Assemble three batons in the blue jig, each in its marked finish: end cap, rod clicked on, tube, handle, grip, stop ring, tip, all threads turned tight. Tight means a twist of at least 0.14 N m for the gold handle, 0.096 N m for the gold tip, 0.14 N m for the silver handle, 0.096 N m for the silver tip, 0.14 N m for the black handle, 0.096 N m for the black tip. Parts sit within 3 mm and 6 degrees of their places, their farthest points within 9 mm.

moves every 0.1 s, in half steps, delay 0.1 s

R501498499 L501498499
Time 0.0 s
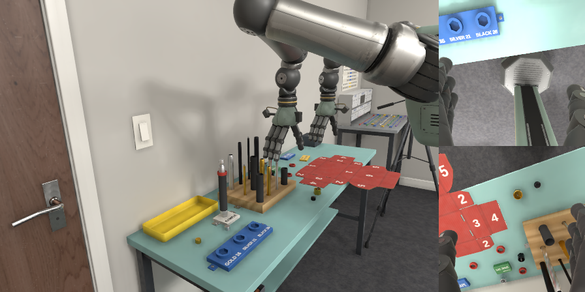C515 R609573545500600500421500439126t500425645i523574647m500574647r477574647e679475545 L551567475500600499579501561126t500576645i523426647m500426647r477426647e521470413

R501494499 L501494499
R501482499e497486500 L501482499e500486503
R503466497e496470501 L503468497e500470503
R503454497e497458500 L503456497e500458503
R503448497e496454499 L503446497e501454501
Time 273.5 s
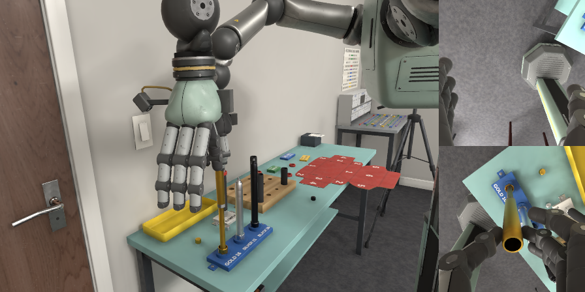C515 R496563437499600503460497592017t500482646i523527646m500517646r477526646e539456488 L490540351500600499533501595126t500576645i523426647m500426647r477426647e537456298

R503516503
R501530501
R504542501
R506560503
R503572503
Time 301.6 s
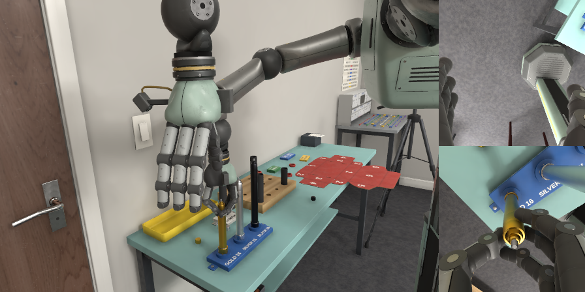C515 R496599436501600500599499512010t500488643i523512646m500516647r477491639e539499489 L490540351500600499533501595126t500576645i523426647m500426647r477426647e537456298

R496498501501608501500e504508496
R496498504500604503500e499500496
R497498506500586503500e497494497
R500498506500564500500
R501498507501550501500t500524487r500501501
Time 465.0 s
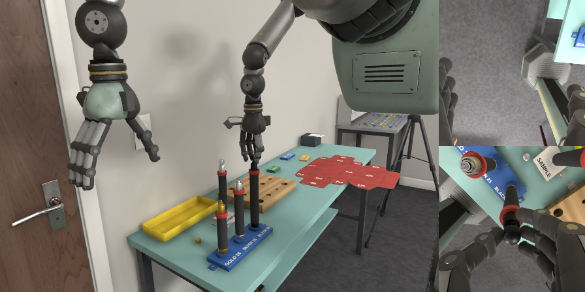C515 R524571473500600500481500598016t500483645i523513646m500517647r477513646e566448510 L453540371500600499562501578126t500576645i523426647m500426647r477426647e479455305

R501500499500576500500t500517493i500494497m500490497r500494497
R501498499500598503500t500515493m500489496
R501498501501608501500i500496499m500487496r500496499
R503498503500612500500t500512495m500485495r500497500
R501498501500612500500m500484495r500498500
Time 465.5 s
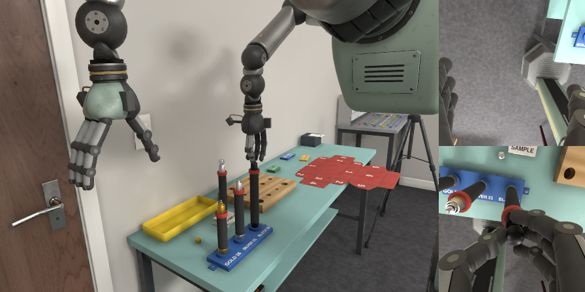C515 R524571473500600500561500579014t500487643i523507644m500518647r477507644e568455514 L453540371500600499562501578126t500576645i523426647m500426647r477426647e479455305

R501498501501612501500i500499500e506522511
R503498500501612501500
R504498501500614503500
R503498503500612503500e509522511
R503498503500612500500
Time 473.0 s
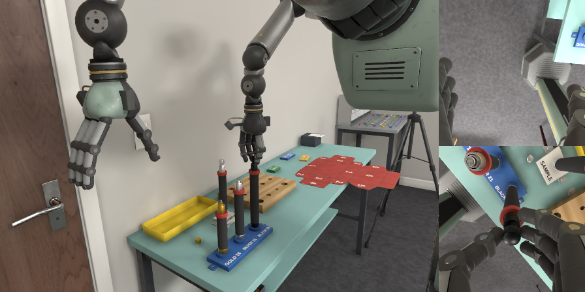C515 R524571473500600500463500593016t500483646i523515647m500516648r477515647e566447510 L453540371500600499562501578126t500576645i523426647m500426647r477426647e479454305

R503500500500544500500t500512494i500495498m500491496r500495498
R503500500500576500500t500516492i500493497m500488495r500493497
R500498500501600501500t500514494
R501498501501612501500i500496499m500485495r500496499
R501498501501614501500
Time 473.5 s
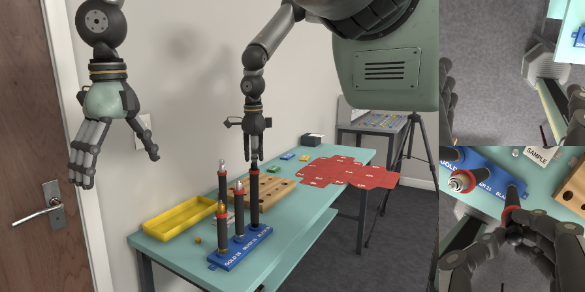C515 R524572473500600500526500597014t500487644i523508644m500518647r477508644e567453513 L453540371500600499562501578126t500576645i523426647m500426647r477426647e479454305

R501498501500616500500i500498500m500483494
R501498501500614500500r500499500e507524513
R503498503501614501500
R504498501501614501500
R504498501500616503500
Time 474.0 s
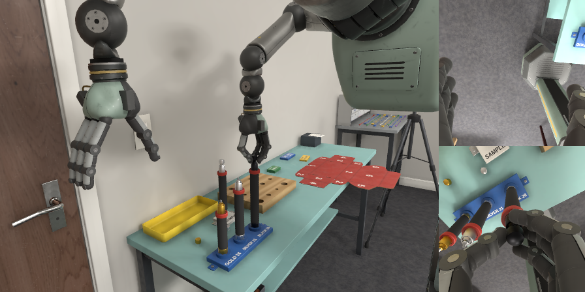C515 R524572473500600500599500512013t500487644i523506644m500518647r477506644e570461517 L453540371500600499562501578126t500576645i523426647m500426647r477426647e479454305

R503498503500616503500e506520508
R503498503500614500500
R504498501500614500500
R504498501501612501500
R504498501501614501500m500482494r500499500e504518504
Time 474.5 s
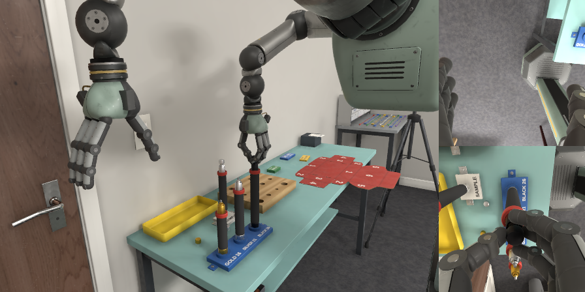C515 R524572473500600500566500425013t500487644i523506644m500518647r477506644e572467519 L453540371500600499562501578126t500576645i523426647m500426647r477426647e479454305

R506498500500614500500
R506496500500614500500e503514503
R506498500501614501500e497498500
R506498500501614501500
R504498499501616501500e499502499
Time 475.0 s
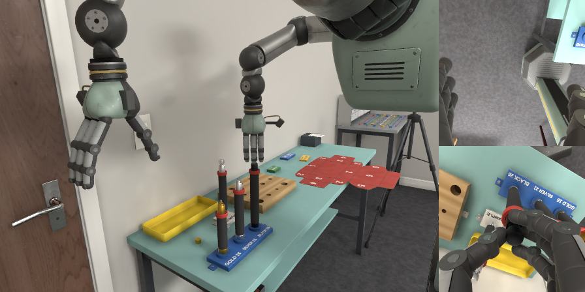C515 R524572474500600500465500406013t500487644i523506644m500518648r477505644e573470520 L453540371500600499562501578126t500576645i523426647m500426647r477426647e479454305

R506498500500614500500e497490497
R504496499500612500500
R504498499501614501500t500512496i500499500m500481493e497498500
R504498499501616501500e496494496
R504496499501610501500
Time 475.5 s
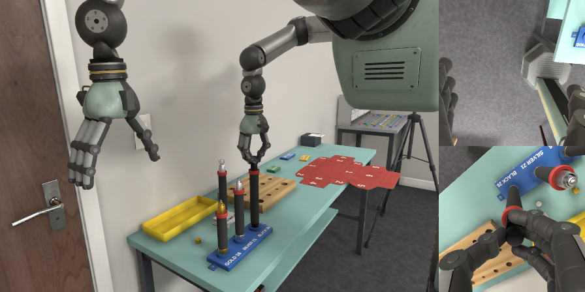C515 R525572473500600500401500486013t500487644i523505644m500518648r477505644e572469520 L453540371500600499562501578126t500576645i523426647m500426647r477426647e479454305

R504498499500588500500
R503498500500562500500e501508504
R503500500500532500500t500510496m500483494
Rt500509496i500501500m500484494r500501500
Rt500508497i500501501m500485495r500501501
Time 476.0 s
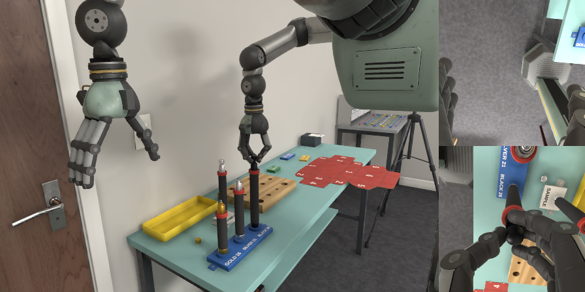C515 R525572473501600500411500545013t500487645i523505644m500518648r477505644e573471520 L453540371500600499562501578126t500576645i523426647m500426647r477426647e479454305

Rt500507498i500502501
R503498500t500505498i500501500m500487496
R503498500499502501500t500502500i500500499m500496499r500500499
Rt500500499m500501500
hold
R504500501500494500500t500500499i500501500m500501499r500501500
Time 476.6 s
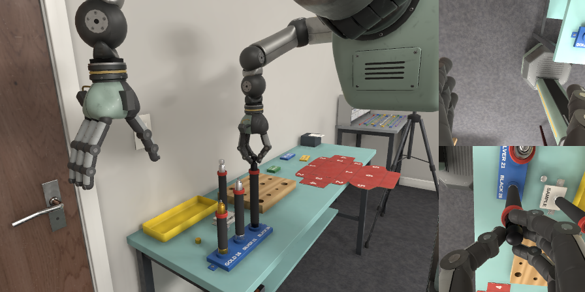C515 R525572473500600500411500545016t500486645i523506644m500520648r477506644e573471520 L453540371500600499562501578126t500576645i523426647m500426647r477426647e479454305

R504500501500476500500t500499500i500502501m500501500r500502501
R501498501500454500500t500497500i500504501m500503500r500504501
R500496503500424500500t500492500i500510501m500505499r500509501e491482494
R499496504500398500500t500491500i500513502m500505499r500512502
R499496501500386500500i500511502m500502499r500511502
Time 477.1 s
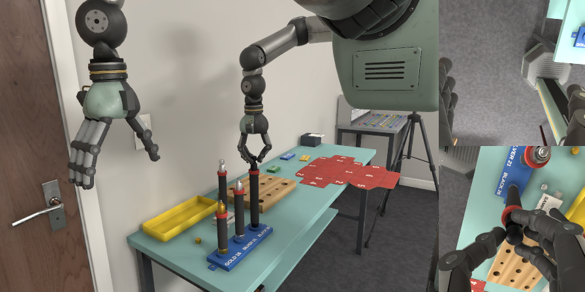C515 R524571473500600500400500502024t500481645i523512645m500523647r477512645e572468520 L453540371500600499562501578126t500576645i523426647m500426647r477426647e479454305

R500498500500384500500i500507501m500499499r500508501e490474490
R500498500500386500500i500504501m500498500
R501498499500384500500
R504498499499384499500m500499500e490474487
R504498501499384499500r500501501
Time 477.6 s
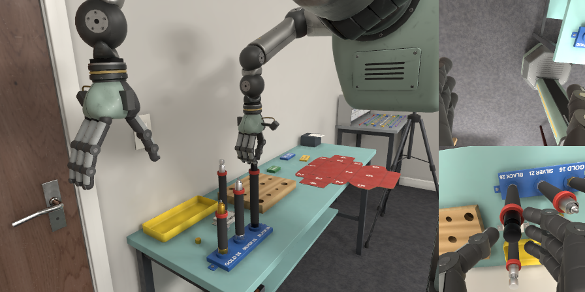C515 R523571473500600500452500412030t500476645i523522646m500523647r477522646e570461517 L453540371500600499562501578126t500576645i523426647m500426647r477426647e479454305

R503498500500384500500
R504498499500384500500e490476487
R503498500500384500500
R503498500499384499500e490472485
R504500501499384499500
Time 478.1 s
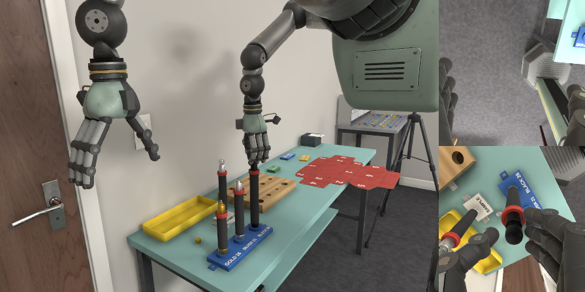C515 R523571473500600500556500417029t500476645i523522647m500523647r477523647e568454514 L453540371500600499562501578126t500576645i523426647m500426647r477426647e479454305

R504498501500386500500
R503498500500386500500
R503498500500382500500e497496497
R504500501500384500500
R504500501499384499500e500506503
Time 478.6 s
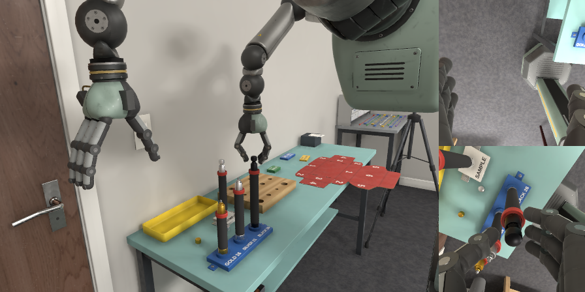C515 R524571473500600500599500512029t500476645i523522647m500523647r477523647e567450511 L453540371500600499562501578126t500576645i523426647m500426647r477426647e479454305

R503498500499384499500
R503498500499388501500e503504503
R503498500499410501500
R503500500500440500500
R503498500500468500500
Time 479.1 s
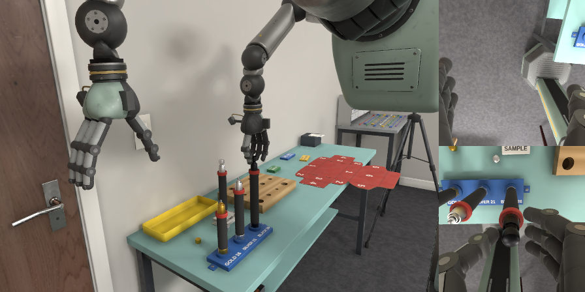C515 R524571473500600500548500588029t500476645i523522647m500523647r477523647e567450511 L453540371500600499562501578126t500576645i523426647m500426647r477426647e479454305

R503498500500490500500
hold
hold
R507500499
R508500497
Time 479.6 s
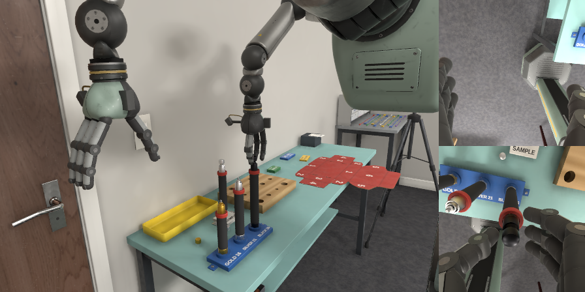C515 R523571473500600500540500592029t500476645i523522647m500523647r477523647e567450511 L453540371500600499562501578126t500576645i523426647m500426647r477426647e479454305

R507500496
hold
hold
hold
Rt500510500i500486498m500486498r500486498
Ri500482494m500480493r500481494
